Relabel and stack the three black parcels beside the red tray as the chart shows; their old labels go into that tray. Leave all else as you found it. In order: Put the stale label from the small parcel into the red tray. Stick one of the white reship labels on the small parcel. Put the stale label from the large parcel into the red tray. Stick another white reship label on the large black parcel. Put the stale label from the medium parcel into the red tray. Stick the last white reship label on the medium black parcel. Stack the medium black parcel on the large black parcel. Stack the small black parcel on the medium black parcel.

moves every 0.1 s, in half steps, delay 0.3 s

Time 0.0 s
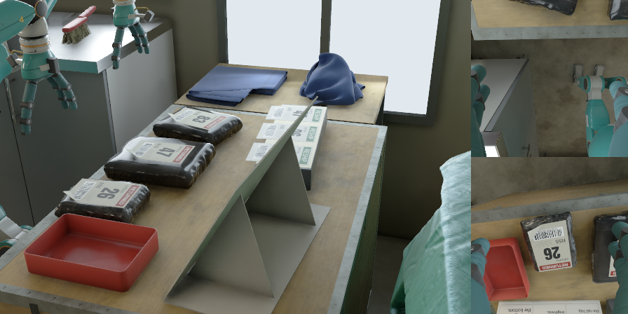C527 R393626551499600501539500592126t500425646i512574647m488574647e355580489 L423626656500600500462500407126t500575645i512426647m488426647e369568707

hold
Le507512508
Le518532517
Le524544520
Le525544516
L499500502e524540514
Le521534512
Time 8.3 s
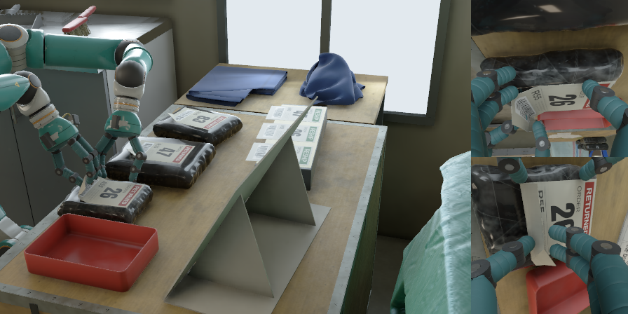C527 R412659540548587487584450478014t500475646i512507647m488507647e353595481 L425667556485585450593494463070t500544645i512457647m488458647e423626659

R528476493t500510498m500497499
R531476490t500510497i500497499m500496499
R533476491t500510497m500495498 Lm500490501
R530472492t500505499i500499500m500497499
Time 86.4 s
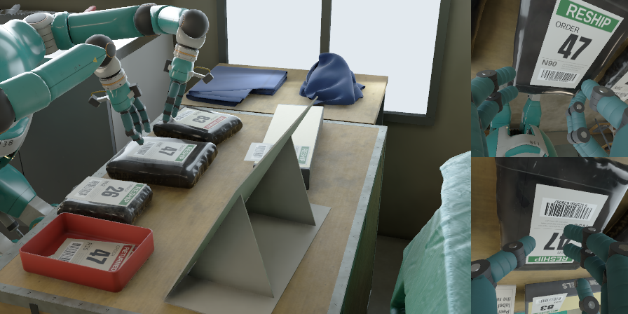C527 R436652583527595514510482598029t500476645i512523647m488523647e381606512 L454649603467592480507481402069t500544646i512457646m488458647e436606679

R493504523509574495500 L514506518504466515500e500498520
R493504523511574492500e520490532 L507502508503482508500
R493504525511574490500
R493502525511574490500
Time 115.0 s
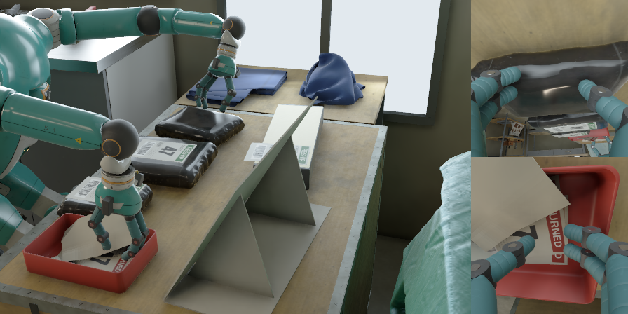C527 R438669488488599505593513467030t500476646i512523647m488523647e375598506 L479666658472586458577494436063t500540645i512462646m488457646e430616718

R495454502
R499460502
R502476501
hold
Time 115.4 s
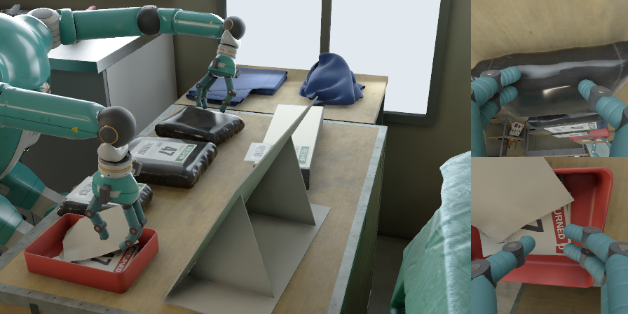C527 R436662488488599505593513467030t500476646i512523647m488523647e374596505 L479666658472586458577494436063t500540645i512462646m488457646e430616718

hold
R503502499
hold
R506502505
R515502520499500497500
R528500540497498492500
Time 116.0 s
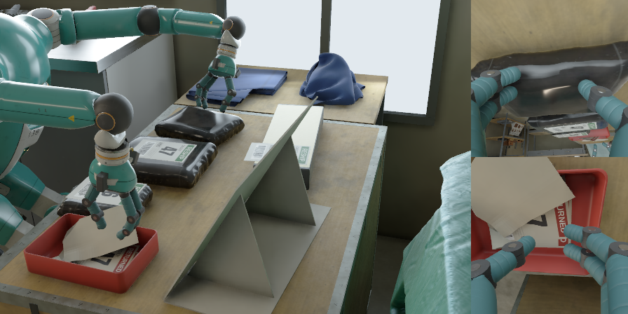C527 R436657488488599505593513467030t500476646i512523647m488523647e373595505 L479666658472586458577494436063t500540645i512462646m488457646e430616718

R543498560496496485500
R552496578496496480500
R557496586495498478500
R558496589493498477500e512486508
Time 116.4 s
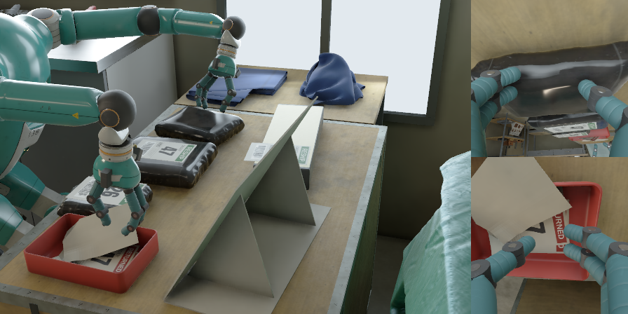C527 R439657493491599503594510467030t500476646i512523647m488523647e372595505 L479666658472586458577494436063t500540645i512462646m488457646e430616718

R559496590493496477500e517486510
R560494593495496478500
R559498590495498478500
R559498590495496478500
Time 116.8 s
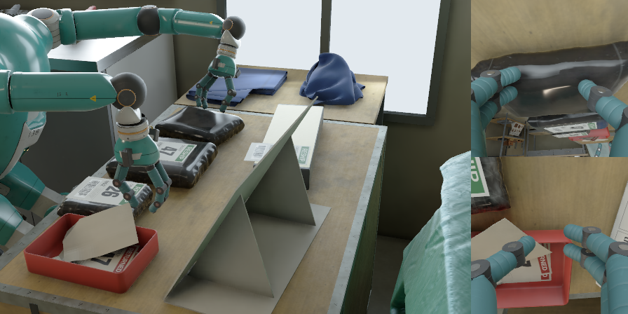C527 R449656508504600500595496469030t500476646i512523647m488523647e373593506 L479666658472586458577494436063t500540645i512462646m488457646e430616718

R559498590495496478500
R558496592495496478500
R558496592495496478500
R559496590493496477500e550492535
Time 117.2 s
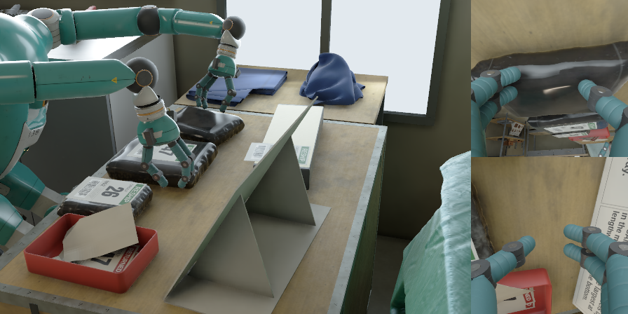C527 R463655530522597495593477472030t500476646i512523647m488523647e380592509 L479666658472586458577494436063t500540645i512462646m488457646e430616718

R559498590493496477500e554492541
R558498592495496478500e556494546
R557500591495498478500
R558496587493498477500
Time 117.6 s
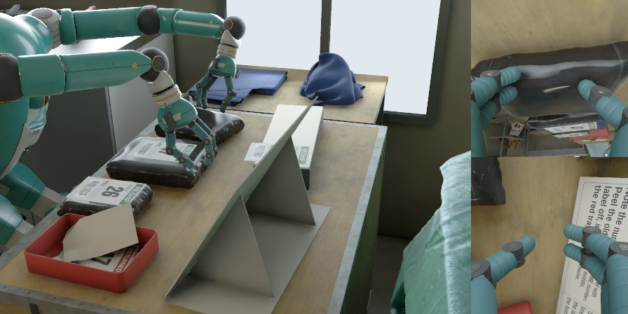C527 R475653549538592491589461476030t500476646i512523647m488523647e391591516 L479666658472586458577494436063t500540645i512462646m488457646e430616718

R556496584494496480500
R548500576495496482500
R536502555496498485500
R524502533498498490500
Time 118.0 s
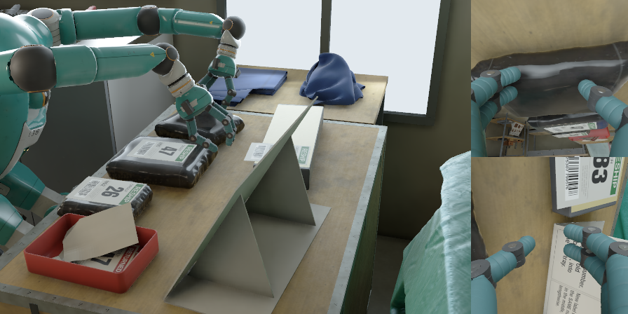C527 R487652569553584488581445480030t500476646i512523647m488523647e403591527 L479666658472586458577494436063t500540645i512462646m488457646e430616718

R513500515
hold
hold
hold
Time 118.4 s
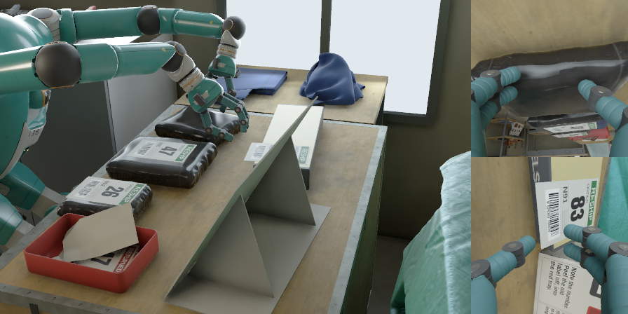C527 R495652581562577486575436483030t500476646i512523647m488523647e410593535 L479666658472586458577494436063t500540645i512462646m488457646e430616718

hold
hold
R503504499
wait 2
R507518499
R512532499e507506508
R515546501500502500500
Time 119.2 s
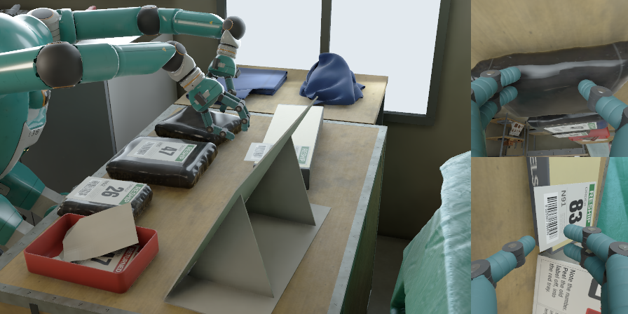C527 R496651581563577487575436483030t500476646i512523647m488523647e411593536 L479666658472586458577494436063t500540645i512462646m488457646e430616718

R517550501
R521548499
R521536497498500499500
R520524496
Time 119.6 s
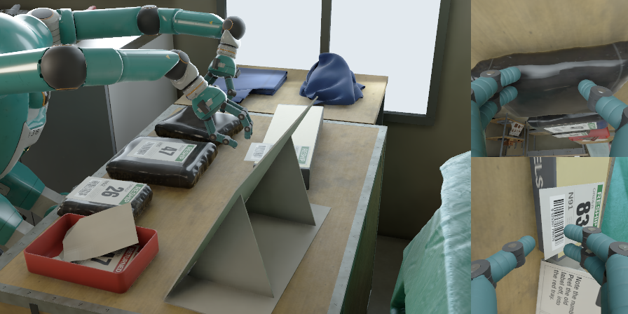C527 R497658581562577486575436483030t500476646i512523647m488523647e412594537 L479666658472586458577494436063t500540645i512462646m488457646e430616718

R519516498
R512510497
hold
hold
